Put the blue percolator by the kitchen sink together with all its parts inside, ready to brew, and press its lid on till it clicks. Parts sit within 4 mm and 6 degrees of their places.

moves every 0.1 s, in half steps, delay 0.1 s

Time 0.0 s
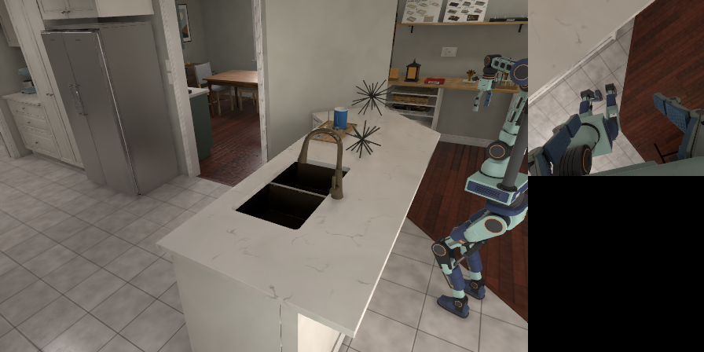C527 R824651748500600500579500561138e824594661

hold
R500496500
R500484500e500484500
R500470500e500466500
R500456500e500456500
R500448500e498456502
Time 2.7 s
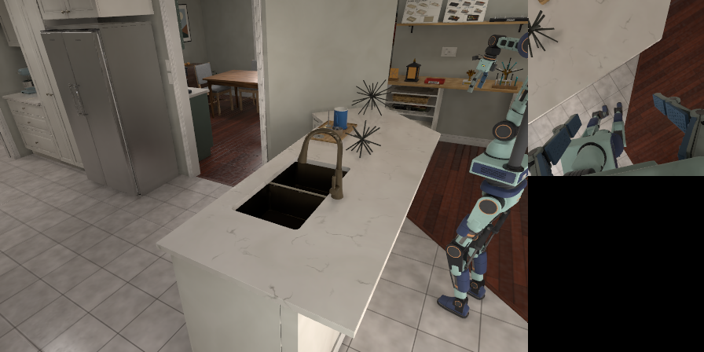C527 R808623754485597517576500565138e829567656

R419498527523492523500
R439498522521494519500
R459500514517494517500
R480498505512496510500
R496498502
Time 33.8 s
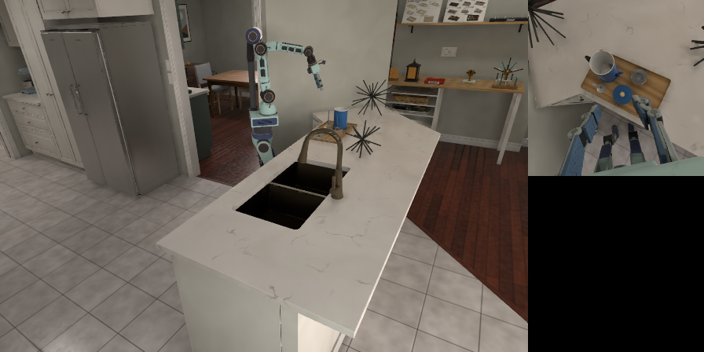C527 R602641900532595506514501401060e493565911

R550578560499510522500
R548578558497508520500
R548580560497508520500
R550580558499508518500
R548580554499508516500
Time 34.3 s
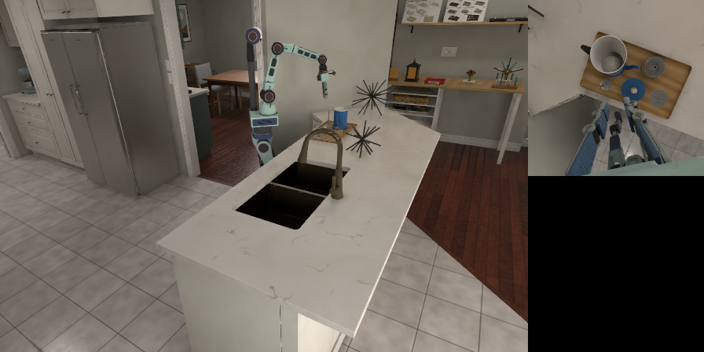C527 R615663916511599501505501400032e524569919

R540576548499506514500
R529564533500504508500
R515544519
R506520508
R500506502
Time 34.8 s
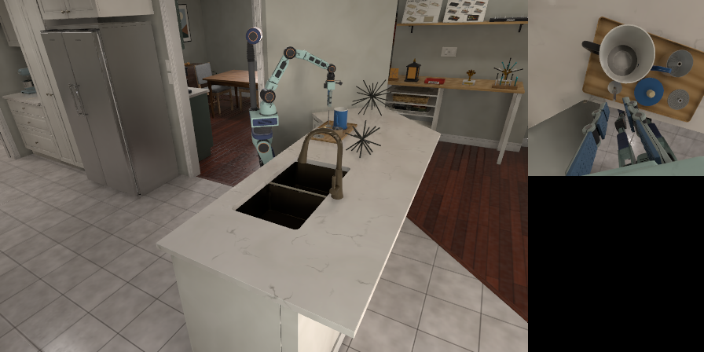C527 R625682927499600500500500400032e544578926

hold
R500498500500500500500
R500498500
hold
R500502498
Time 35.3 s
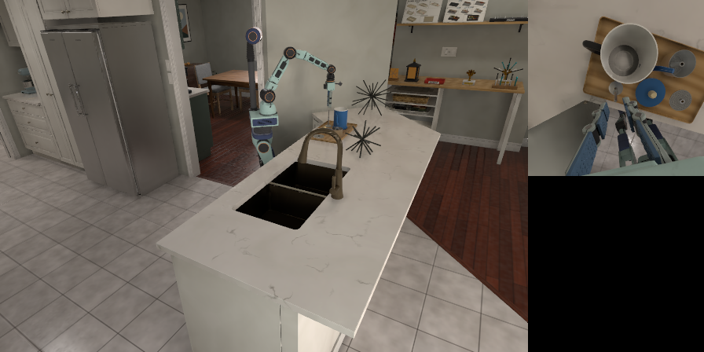C527 R625682927500600500500500400032e544578926

R500512498
R500526496
R500540498
R500546500
R500542500
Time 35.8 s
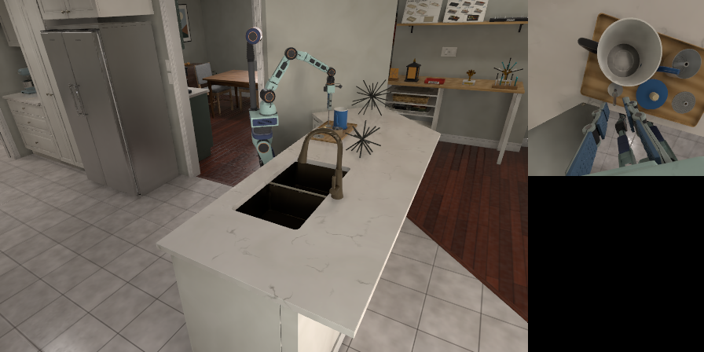C527 R625689927500600500500500400032e546580926

R500530498
R500514498
hold
hold
R500500500500500500468
hold
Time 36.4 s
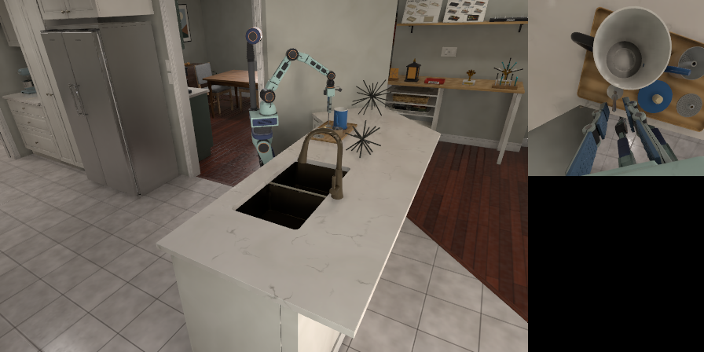C527 R625694927500600500500500400032e549581927

hold
hold
hold
hold
hold
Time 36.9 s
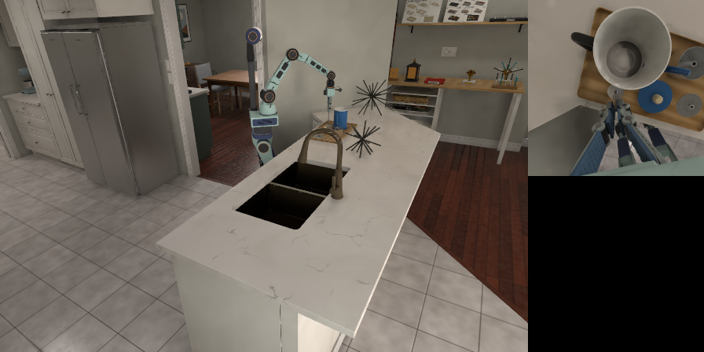C527 R625694927500600500500500400007e549581927

hold
R500482500
R500462500
R500436500
R500414500
R500400500
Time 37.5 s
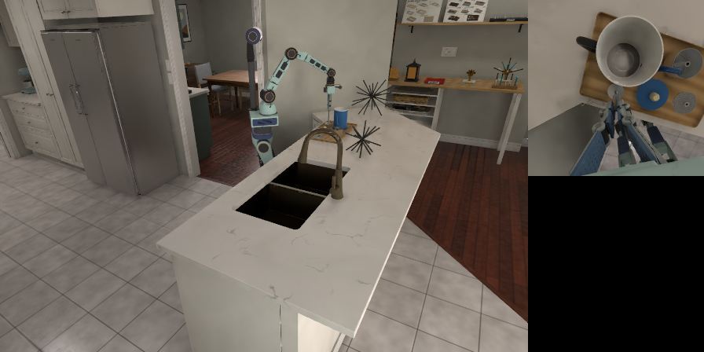C527 R625687927500600500500500400007e546579926

R500398500
R500398500
R500398500
R506402496
R518414491
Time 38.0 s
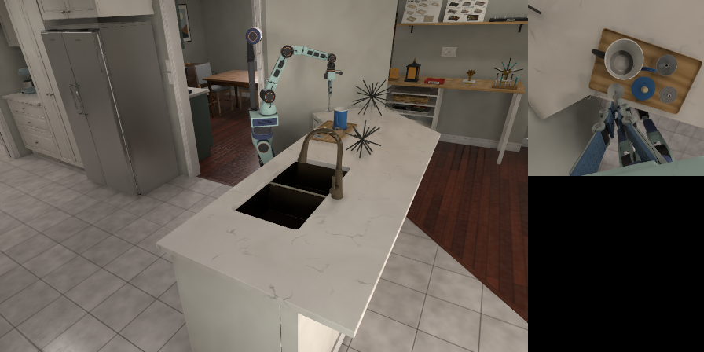C527 R625659927500600500500500400007e538575924

R543446478
R566478463
R580506455
R580518455
R563516465
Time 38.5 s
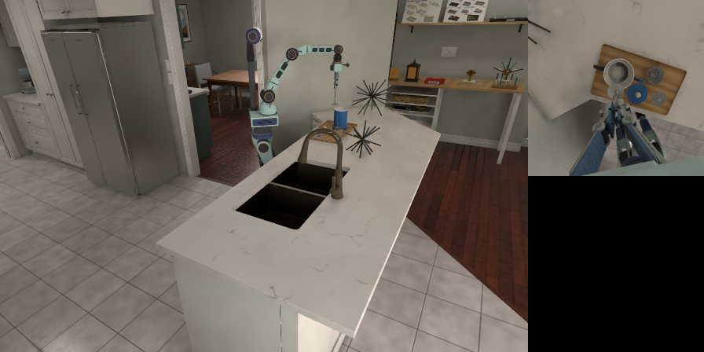C527 R638646920499600500500500400007e551582922

R541512476
R518506489
R506502496
hold
hold
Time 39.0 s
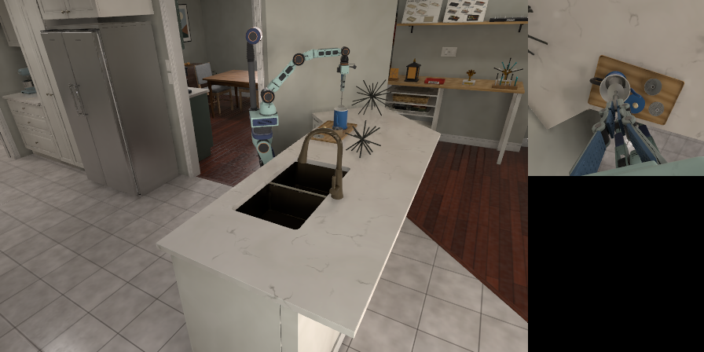C527 R647649914500600500500500400007e561590920

R502518504
R502538506
R502564506
R500580502e498500512
R500588500e502502512
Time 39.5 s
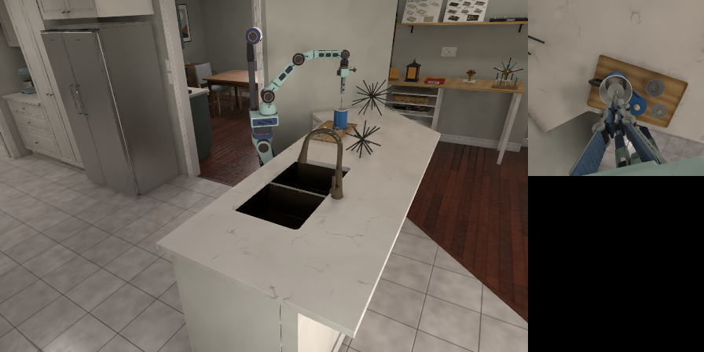C527 R648657915500600500500500400007e560590920

R500588500e506504508
R500588500e508508506
R498586500
R500570500
R500554500
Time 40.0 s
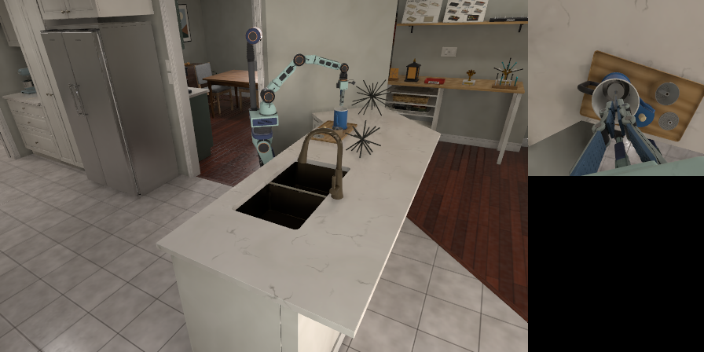C527 R648681915500600500500500400007e562592923

R500538500
R500526500
R500514500
hold
hold
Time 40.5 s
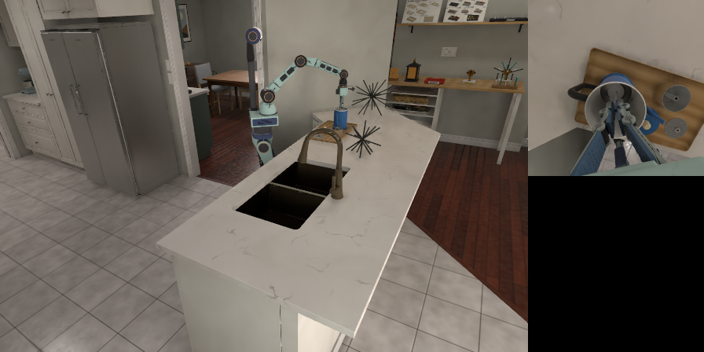C527 R648691915500600500500500400007e565594923

R500500500500500500525
hold
hold
hold
hold
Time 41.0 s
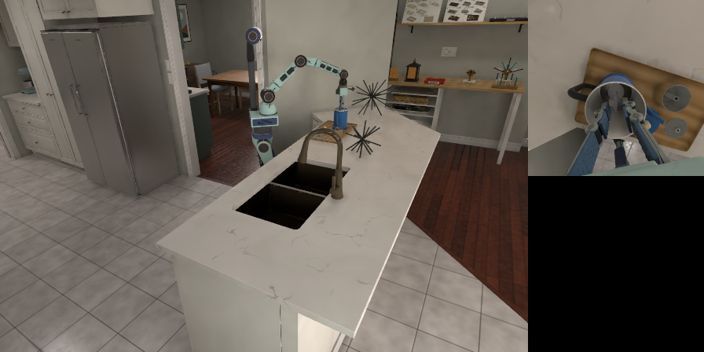C527 R648691915500600500500500400031e564594923

hold
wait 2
R498482498
R496462490
R489446468
R482444441500500500497
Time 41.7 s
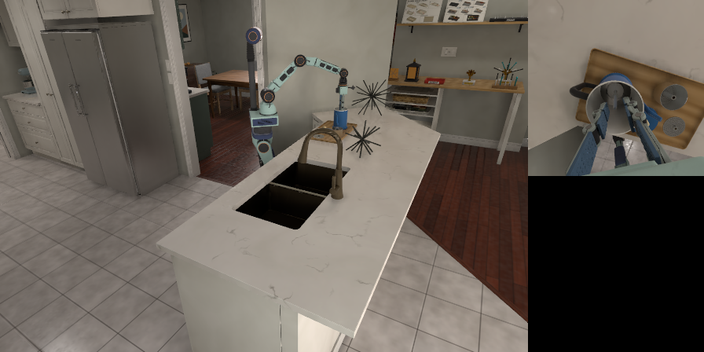C527 R647687914500600500500500400032e563593922

R473462417
R468484403
R464506396
R466522399
R470542409
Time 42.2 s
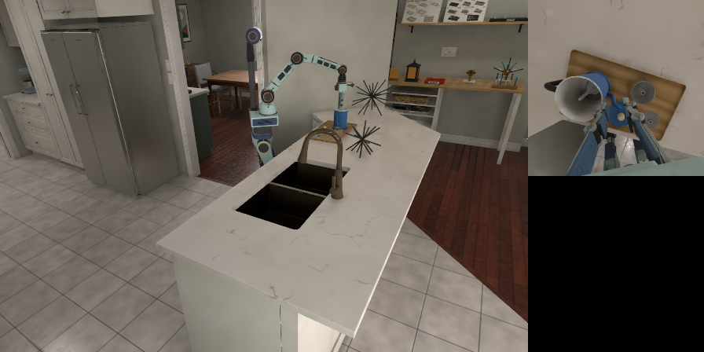C527 R640679892500600500500500400029e558587913

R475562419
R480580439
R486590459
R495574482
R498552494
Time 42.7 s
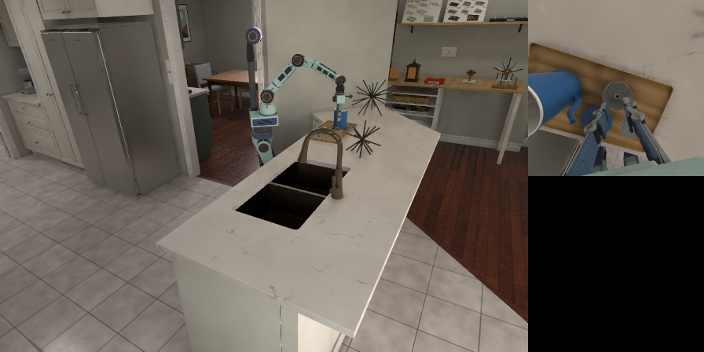C527 R633697872500600500500500400029e561591905

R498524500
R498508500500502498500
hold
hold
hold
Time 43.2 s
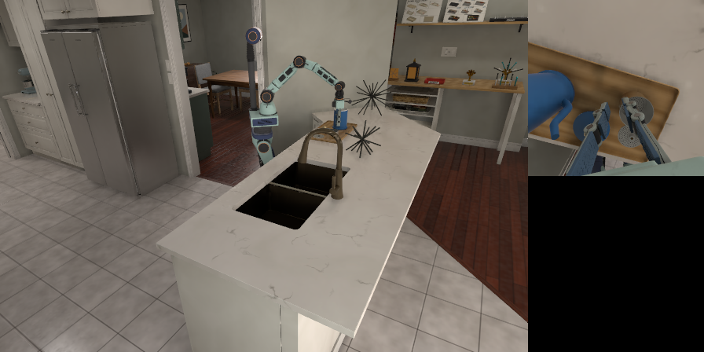C527 R633704871500600500499500400029e562593904

R490500490
R477500477
R462500460
R454498454
R460498460
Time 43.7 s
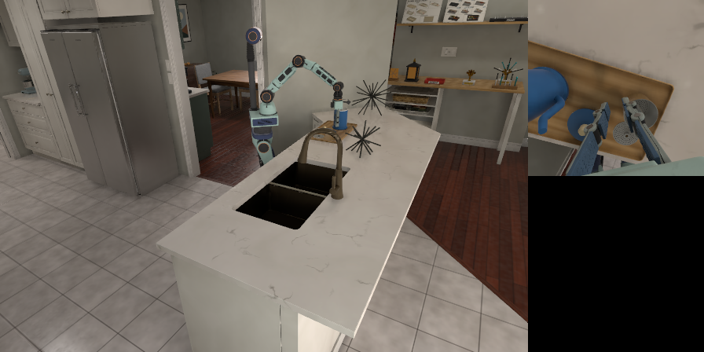C527 R628704867500600500499500400029e560591902

R471500473
R485500485
hold
hold
hold
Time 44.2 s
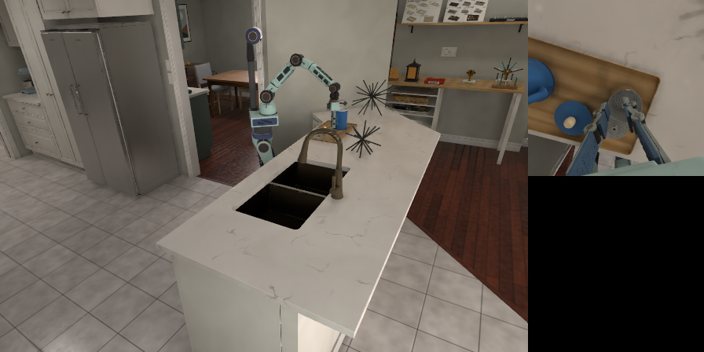C527 R621704860501600500499500400029e557588899

R492502492
R481500481
R477500475
R479500477
R488500488
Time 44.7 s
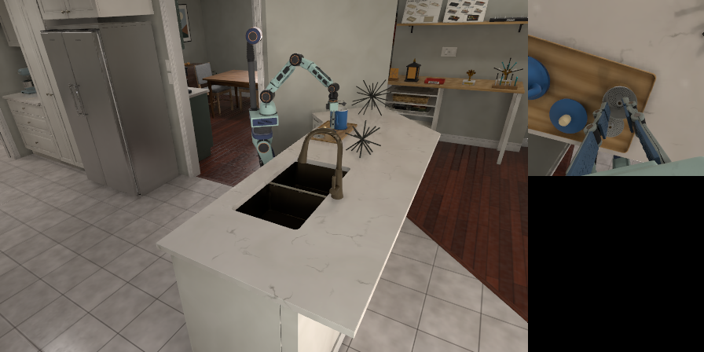C527 R618704857500600500499500400029e556588897

hold
hold
R500514500
R500530500
R500544502
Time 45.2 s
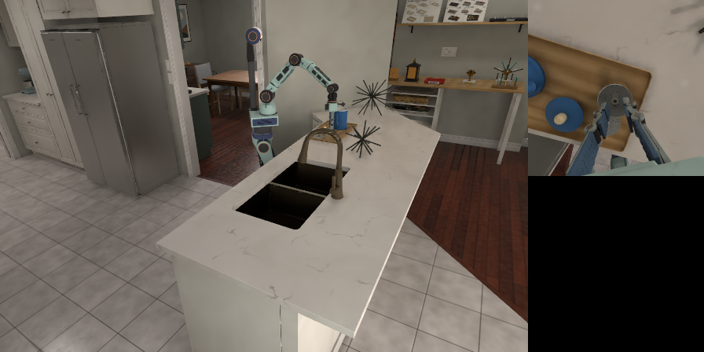C527 R617705855501600500499500400029e555588897

R500552502e522522501
R498544500
R498530500
R500512500
R500504500
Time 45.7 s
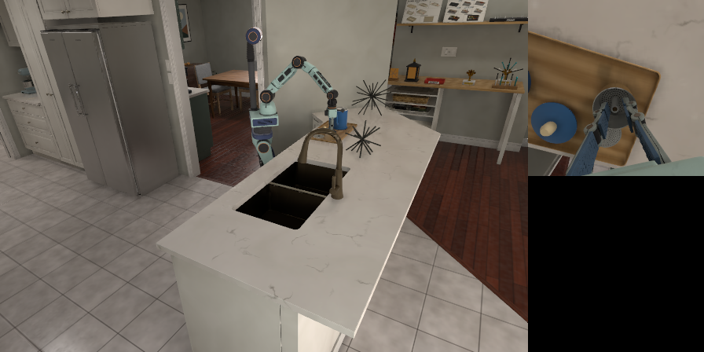C527 R617716855500600500499500400029e560592896

hold
R500500500500500500471
hold
hold
hold
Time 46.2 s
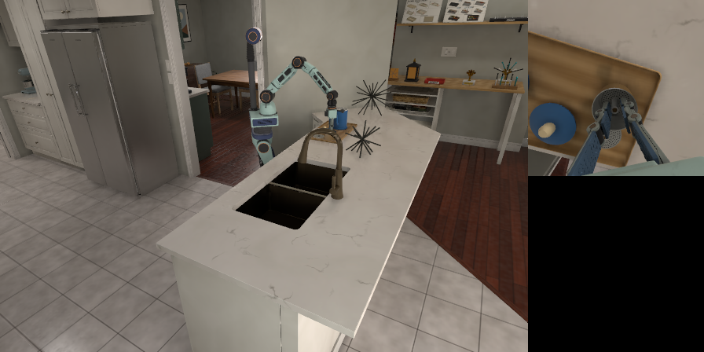C527 R617717856500600500499500400016e560593896

hold
hold
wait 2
R502480500
R502458502
R504428508
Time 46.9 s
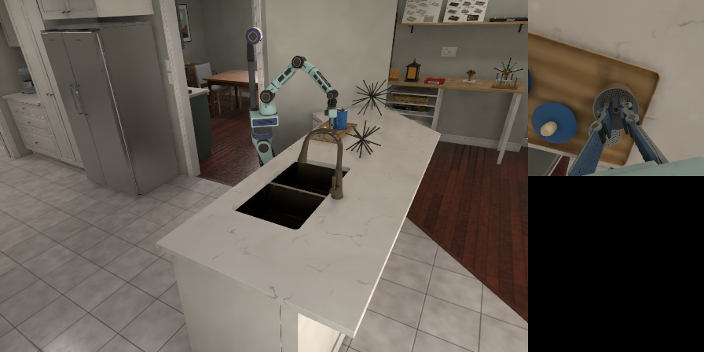C527 R617714856500600500499500400015e560592896

R507408516
R515398529
R520402541
R528414555
R535424567
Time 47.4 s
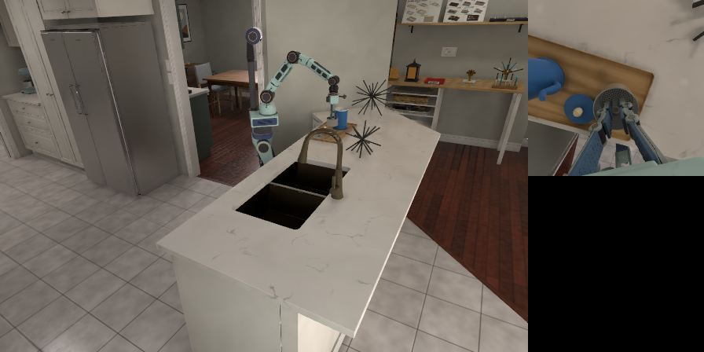C527 R620689863501600500499500400015e551584902

R541438580
R545452586
R548462592
R548472596
R548476594500500500500
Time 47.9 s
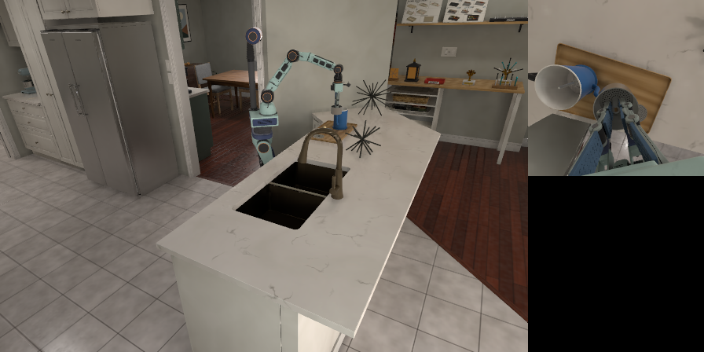C527 R632675886500600500499500400015e551582911

R548476596
R548482596
R546488590
R535498567
R522506543
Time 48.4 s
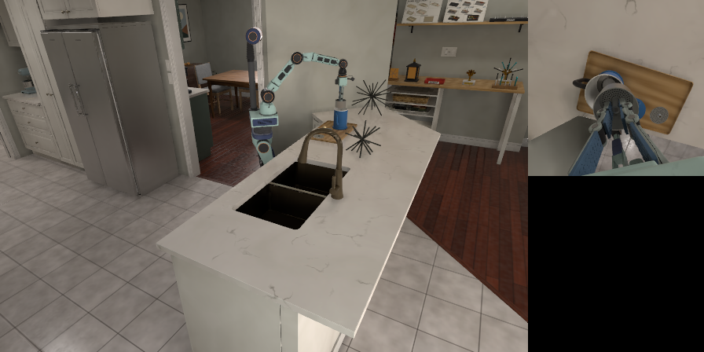C527 R645670911500600499499499400015e558588919

R509506520
hold
hold
hold
hold
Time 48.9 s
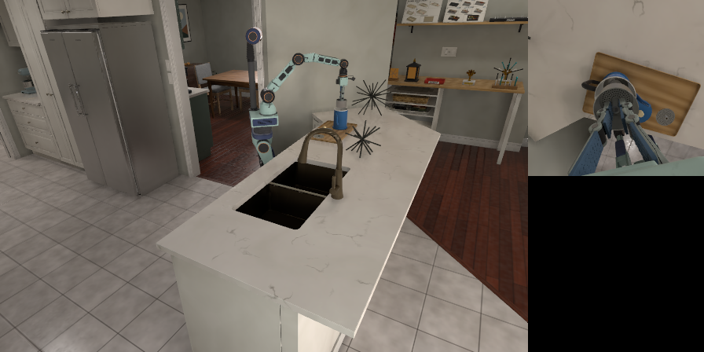C527 R647671915500600500499500400015e560590921

hold
R500514502
R502528502
R502532502
R500526500
R498528500
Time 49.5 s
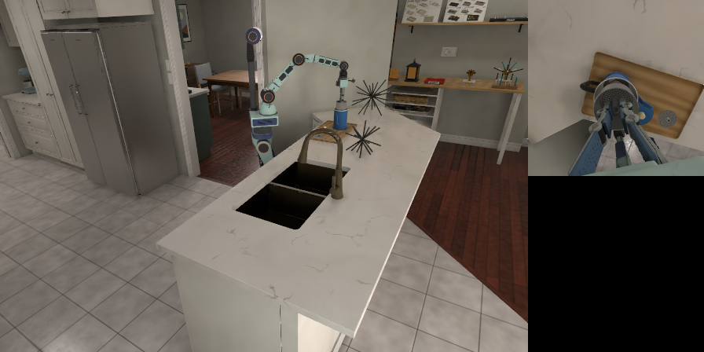C527 R648676915500600500499500400015e561591921

R500532500
R500550500
R500564500
R500564500
R500550500
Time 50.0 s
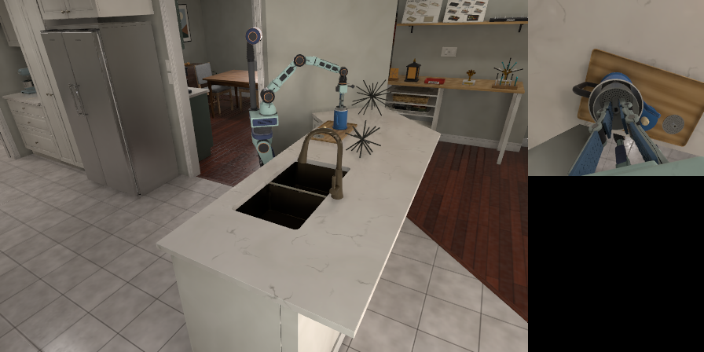C527 R647688915500600500499500400015e563593922

R500536500
R500524500
R500512500
R500502500
R500500500
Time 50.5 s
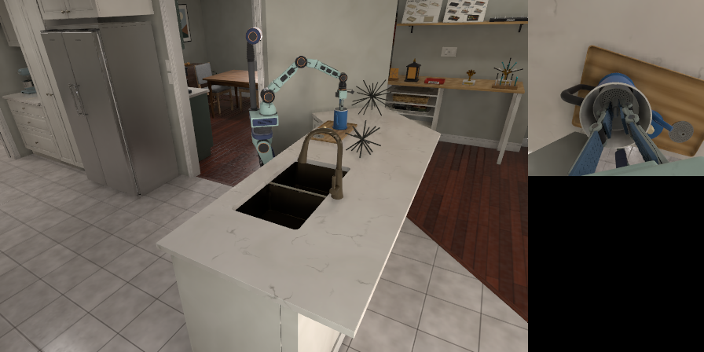C527 R647697915500600500499500400015e565595922

hold
R500500500500500500515
hold
hold
hold
hold
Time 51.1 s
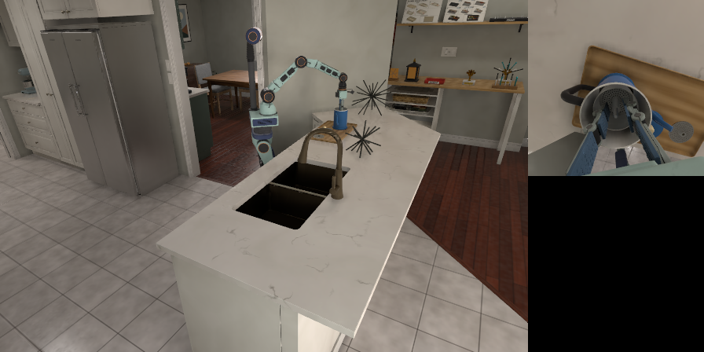C527 R647697915500600500499500400030e565595922

hold
R500484500
R498464498
R488440490
R477428479
R459434462
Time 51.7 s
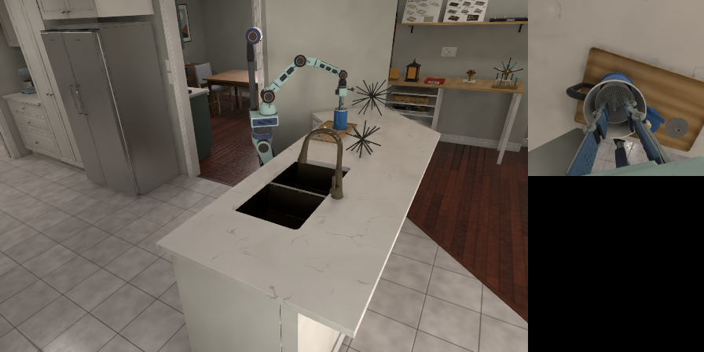C527 R646690914501600500499500400030e563593922

R444456448500500502504e452456488
R434488437
R431512435
R431528435
R430534437
